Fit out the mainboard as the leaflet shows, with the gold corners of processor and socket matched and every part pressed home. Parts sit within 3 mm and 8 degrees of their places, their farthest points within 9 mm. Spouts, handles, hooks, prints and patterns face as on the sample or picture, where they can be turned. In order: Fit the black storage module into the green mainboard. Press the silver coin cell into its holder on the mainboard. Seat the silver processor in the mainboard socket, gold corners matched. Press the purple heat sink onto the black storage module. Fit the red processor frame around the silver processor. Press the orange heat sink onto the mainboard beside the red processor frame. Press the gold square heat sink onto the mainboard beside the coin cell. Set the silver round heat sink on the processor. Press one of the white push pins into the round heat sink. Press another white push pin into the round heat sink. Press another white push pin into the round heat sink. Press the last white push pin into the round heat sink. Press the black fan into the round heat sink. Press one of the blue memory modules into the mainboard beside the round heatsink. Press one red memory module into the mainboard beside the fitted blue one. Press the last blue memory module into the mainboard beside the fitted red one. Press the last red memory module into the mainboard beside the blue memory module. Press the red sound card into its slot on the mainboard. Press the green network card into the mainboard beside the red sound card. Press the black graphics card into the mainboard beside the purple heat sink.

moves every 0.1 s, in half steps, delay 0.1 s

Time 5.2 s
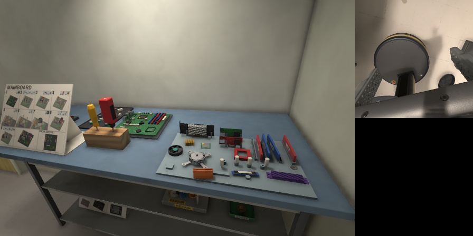C525 R383558270500600499527499404110e315459299

hold
B501499502
B505496506
R500500500 B511491512
B516486519
B521482525
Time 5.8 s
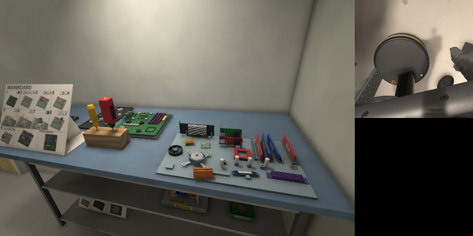C525 R389558272501600499530499405110e320459298

B526478530
B531474536
B535471541
B540468546
B544466550
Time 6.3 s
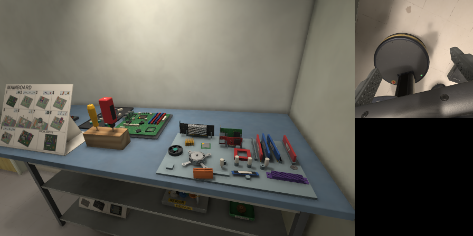C525 R414558280501600499543499410110e342459296

B547463554
B549461557
B552459559
B554457562
B556456564
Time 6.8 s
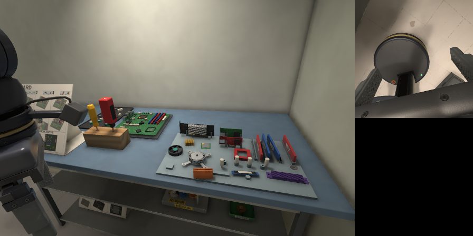C525 R450558299501600499562499422110e375459299

B557456565
B557456566
B556456564
B556456564
B555457563
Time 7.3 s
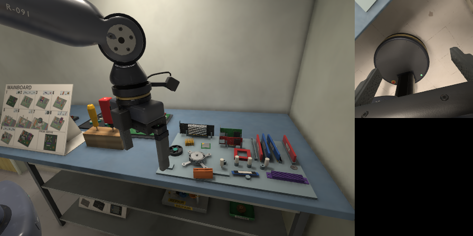C525 R483558329501600500579499439110e411459311

B553459561
B551460558
B547463554
B544465550
B540468547
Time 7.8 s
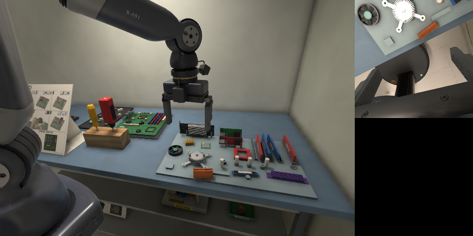C525 R505558362501600500591499458110e439459329

B536471542
B532474538
B527478531
B522481526
B517485520
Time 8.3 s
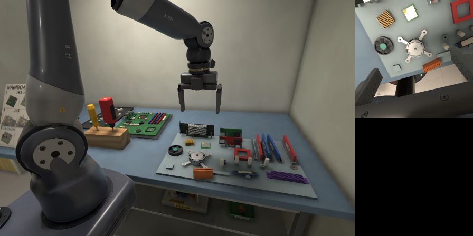C525 R516558385501600500595499470110e454459343

B511490514
B506495507
hold
hold
hold
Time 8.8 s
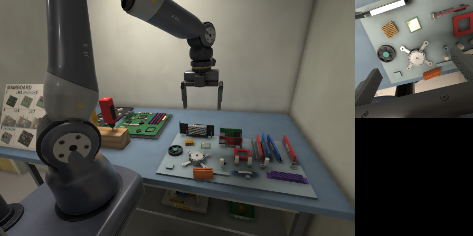C525 R517558389501600500596499473110e456459346

hold
hold
R505502493500500500460
R512506485500504500460
R521514471500514500460
R530518462500522500460
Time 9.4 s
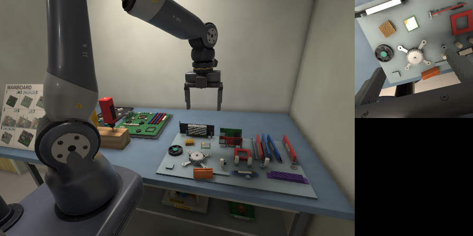C525 R520560386501600500595499468088e458459345

R531518461500530500460
R530516462500536500460
R526516464500536500460
R527516465500536500465
R527516465500536500500
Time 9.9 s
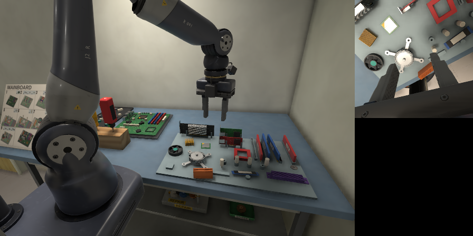C525 R528565376500600500580500440043e463461344

R527518465500536500500
R527518465499536498500
R527518465497538499500
R525522466498538501500
R526524468500536500500
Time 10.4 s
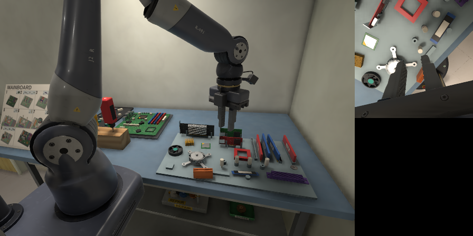C525 R535570366500600499554500416026e470463343

R523526470500536500500
R521530471500536500500
R520534474500536500500
R517536477499536498500
R514538479500536500500
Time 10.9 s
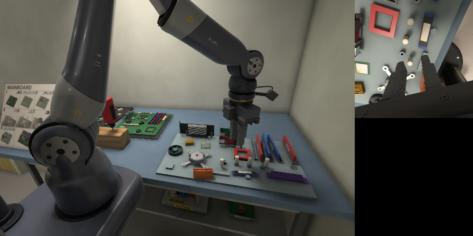C525 R541579359500600500522500403026e478467341

R513540482500536500500
R512544485500538500500
R510546488499536498500
R507550492499530498500
R503554494500524500500
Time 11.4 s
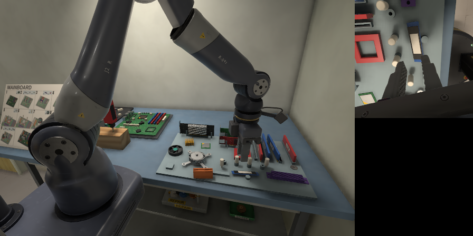C525 R544592355500600500489500401026e487472342

R500542496500514500500
R499524498
R498510501
R498506501
hold
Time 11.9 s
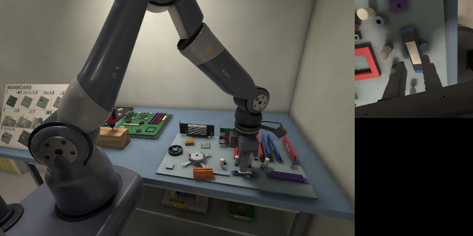C525 R545599354500600500483500401026e491476342

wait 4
R497498499
hold
hold
hold
R495504496
R493512495
R494522497501500497500
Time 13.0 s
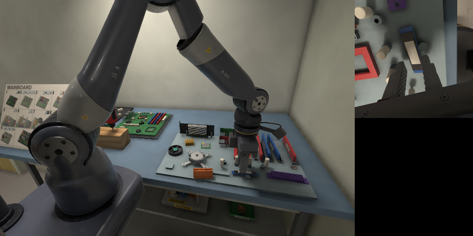C525 R544600354500600500483500401026e491476342

R497528499
R497524499
R498516501
hold
R500504500
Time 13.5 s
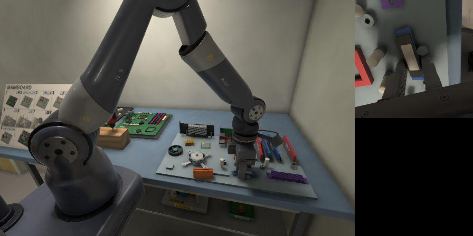C525 R543605354501600500483500401026e493478343

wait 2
R500500500
R500496500
R499496503
R498496505
R499498507
R501498506
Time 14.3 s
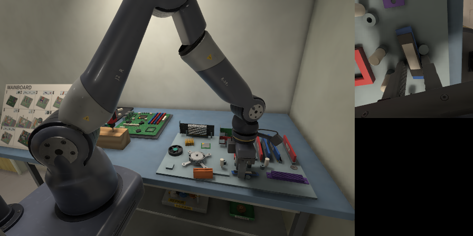C525 R543604355501600500483500401026e493478343

hold
hold
R499500498
R499502494
hold
hold
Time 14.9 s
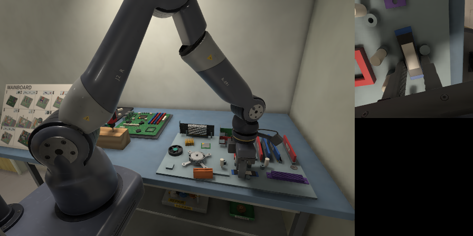C525 R544605354501600500484500401026e493478343

hold
R498498501500500500474
hold
hold
hold
hold
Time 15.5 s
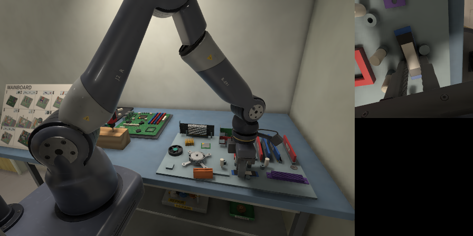C525 R544604354501600500484500401021e493478343

hold
R499490498
R498478501
R495458503
R489442508
R475428520
R458424536
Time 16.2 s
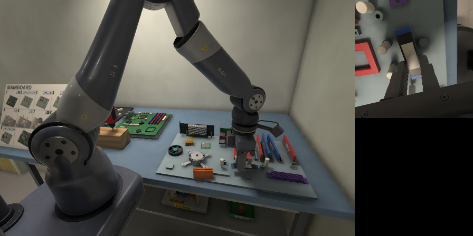C525 R542594356501600500483500401021e484471342

R441434551500502500500
R429452563
R422468571501502502500
R420482572
R419492573501502502500
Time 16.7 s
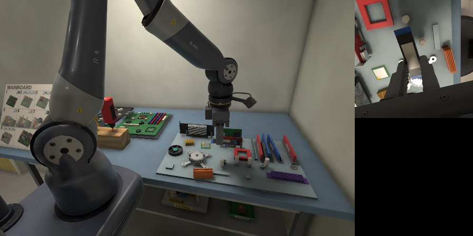C525 R524580372501600500482500402021e467463346

R418498571
R416500572501502502500
R417500574
R419500574500502500500
R420500572
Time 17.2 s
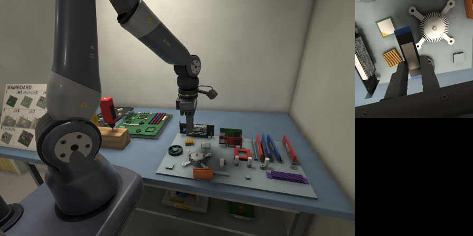C525 R502579392501600500480500402021e457461352

R419500573501502502500
R419500573
R419500574501502502500
R419500574
R419500574501502502500
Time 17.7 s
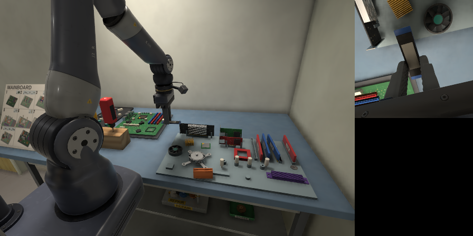C525 R479579412501600500479500402021e449462360

R419500574
R419500574
R419500574501502502500
R419502574
R419504573500502500500
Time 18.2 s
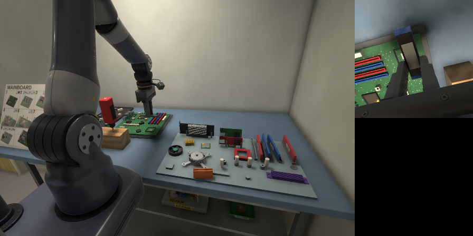C525 R457579433500600500477500403021e442466372

R420508572
R420514572501502502500
R426526569
R434540560
R453550543
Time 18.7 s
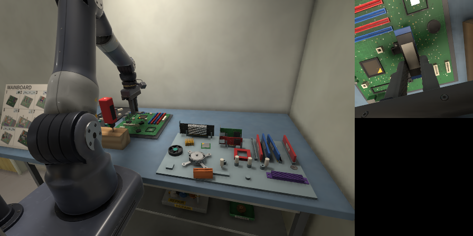C525 R435584453500600499476499403021e434475387

R471552527
R490538510
R498522501
R501512497
hold
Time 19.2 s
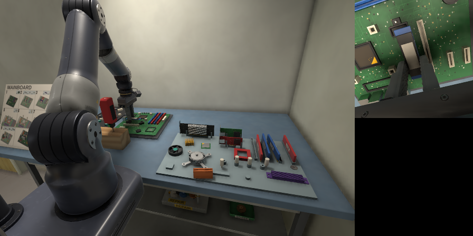C525 R429595458500600500476500403021e432481393

hold
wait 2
R503498496
R504498495
hold
hold
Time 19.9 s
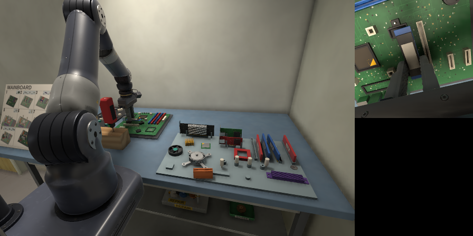C525 R430595458500600500476500403021e432481393

hold
R501504502
R502510508502500499500
R501516511
R499518507
R501518502502502499500
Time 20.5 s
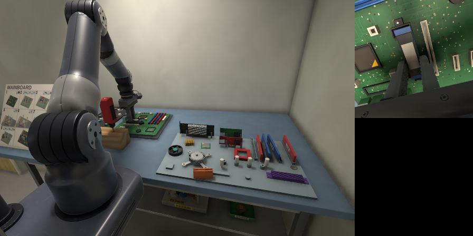C525 R430598460500600500476501403021e432484396

R502516499
R502514499
R501520497
R501526497
R501528497
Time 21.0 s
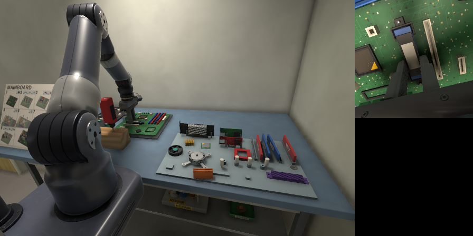C525 R430600460501600502475502403021e431485397

R501534497
R501538497
hold
hold
R501520497
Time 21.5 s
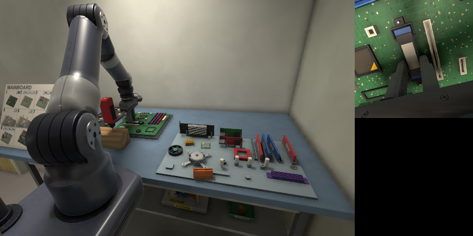C525 R430601460501600502475502403021e431485397

R501506497500500500500
R501502497
hold
hold
R501502497500500500510
R501502497500500500506
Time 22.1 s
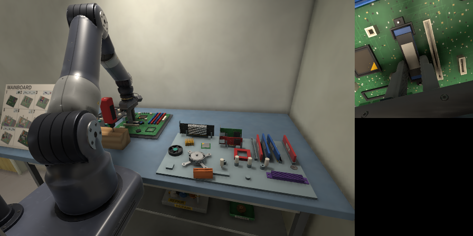C525 R430601460501600502475502403022e431485397

hold
hold
hold
hold
R501492497
R501486497
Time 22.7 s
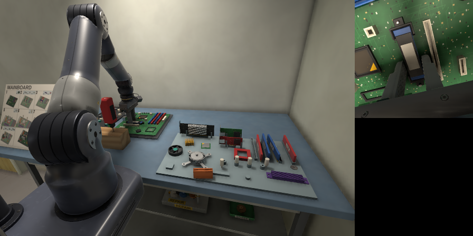C525 R430601460501600502475502403027e431484396

R501484497
R502486499
hold
R501496497
hold
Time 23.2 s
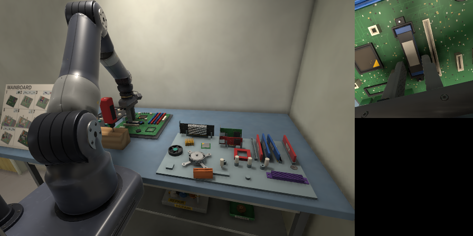C525 R430598460501600502475502403027e431483395

hold
R502490499500500500505
R504478498
R510462493
R521448484500496500500
R543442470500492500500
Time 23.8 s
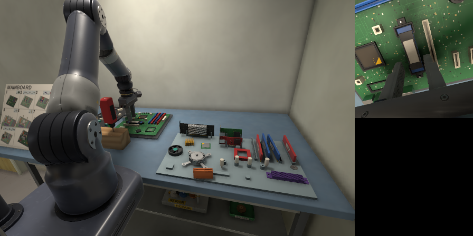C525 R431593460501600502475502403032e432481393

R563444457500488500500
R578456447500480500500
R587472442500474500500
R591486441500472500500
R593492440500472500500
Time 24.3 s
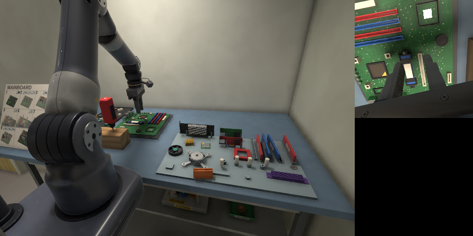C525 R451581447501600502492502400032e442469378

R592496438500470500500
R590498439499470498500
R591498441499470498500
R591500441497468499500
R593500440498468501500
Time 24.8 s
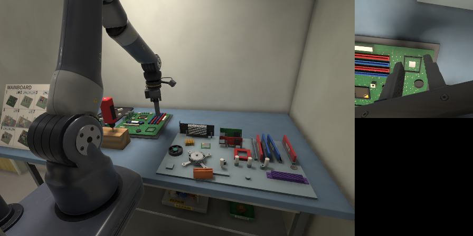C525 R473580432500600502517502402032e450466371

R591500441500470500500
R591498441499470498500
R589498442499470498500
R591500441499468498500
R591500441499468498500
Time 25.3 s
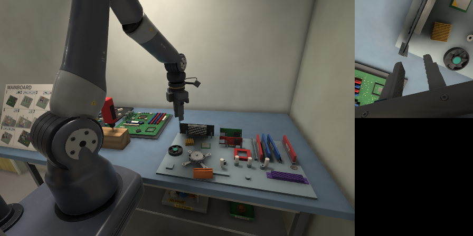C525 R501580414500600501548501412032e462466363

R591500441500470500500
R589500442500470500500
R592498442499470498500
R592498442499470498500
R592500442499468498500
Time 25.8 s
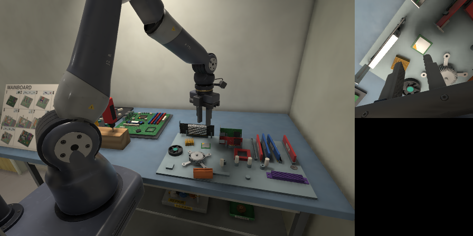C525 R526580398500600500571501429032e474469357

R591500441499468498500
R589500442501470497500
R589500442501470497500
R591500441499470498500
R592498442499470498500
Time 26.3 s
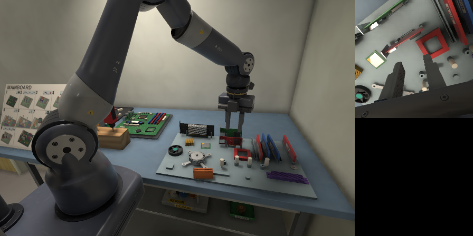C525 R548580383500600501587500450032e484474353

R592502442499468498500
R592506442499468498500
R590514443500472500500
R585522443502476499500
R578540450501480497500
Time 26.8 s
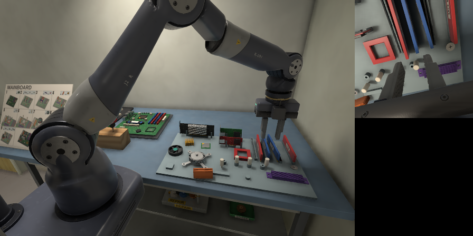C525 R576582365500600500598500479032e503489346

R566554458499486498500
R544560472499492498500
R523558483499496498500
R508540494
R502524499
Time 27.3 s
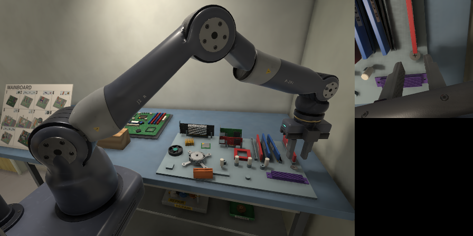C525 R589597357500600500599500489032e513503344

R498510501
R498504501
hold
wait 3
R496498500
R494498501
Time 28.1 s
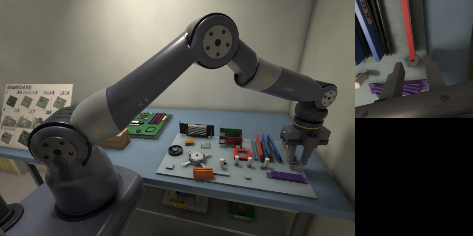C525 R589599357501600500599499489032e514504344

R495498503
hold
hold
hold
R498502496500496500500
R497508495500494500500
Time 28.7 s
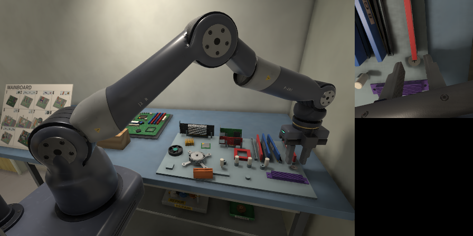C525 R589600357501600500599499489032e513503344

R497514495501494502500
R498518496501494502500
R499518498
R498512501
hold
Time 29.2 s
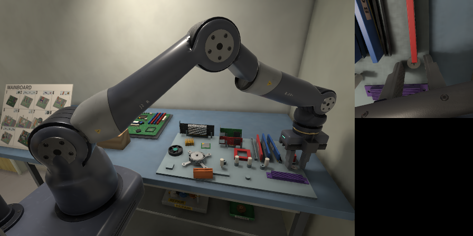C525 R589604356500600500600500494032e515506344

hold
hold
R499498498500498500468
hold
hold
hold
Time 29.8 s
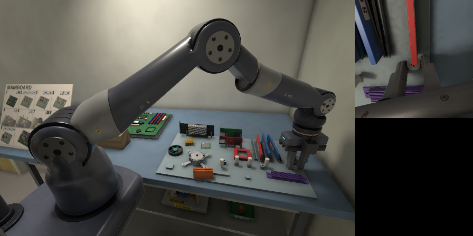C525 R589604356500600500600500495020e515506343

hold
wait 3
R498490501
R498476501
R496456502
R490440503500502500500
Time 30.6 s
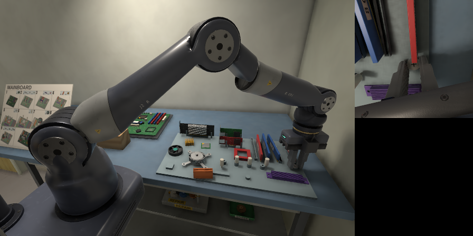C525 R589601356500600500600500495019e513503343

R471430513500506500500
R446428526500510500500
R423442538500516500500
R409462546500522500500
R402478550500528500500
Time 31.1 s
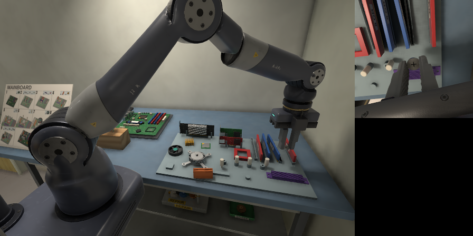C525 R576585363501600501599499484019e500485346

R402486550501532502500
R402494550501532502500
R402498550499532503500
R400498551499532503500
R401498552500534500500
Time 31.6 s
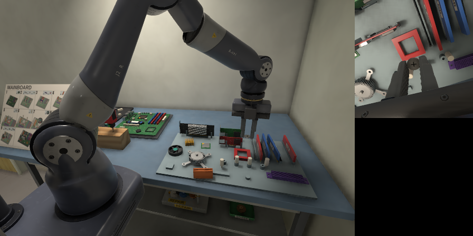C525 R549582377500600500590500456019e484473351

R403498552500534500500
R402500550501532502500
R402500550501532502500
R404498549501534502500
R403498552500534500500
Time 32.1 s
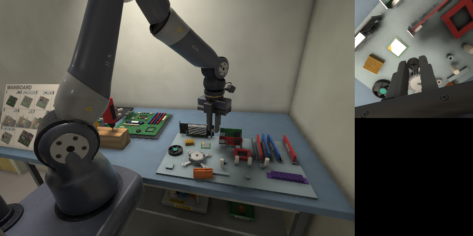C525 R523582392501600500572500431019e470466356

R402498550500532500500
R404500549501532502500
R404500549501534502500
R405500551501534502500
R405498551500532500500
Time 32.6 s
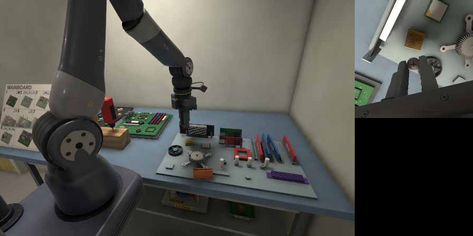C525 R496582406501600500547500412019e457463360

R405498551500532500500
R405500551501534502500
R405500551501534502500
R405502551503532501500
R405508551502532499500
